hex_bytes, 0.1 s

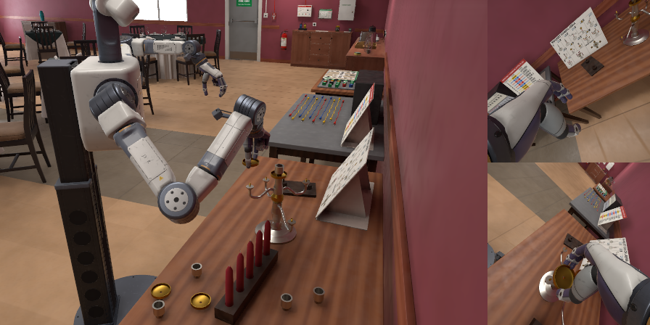R 31 474 1112, 0 100 0, 24 0 97, 48, tips 14 7 124, 24 71 125, 7 70 125, -10 43 56, -22 42 51. L -134 396 1699, 0 100 0, -97 0 24, 55, tips 15 -12 125, 24 -82 125, 6 -82 126, -10 -40 66, -21 -39 59. Base. Camera 769, 1 40 92, 100 -2 0

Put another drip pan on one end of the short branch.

800805802800800800A6580080080080180D8038008008008008008008008008008008008008008008006C7800800800800800800800800800800800800800800800800800800
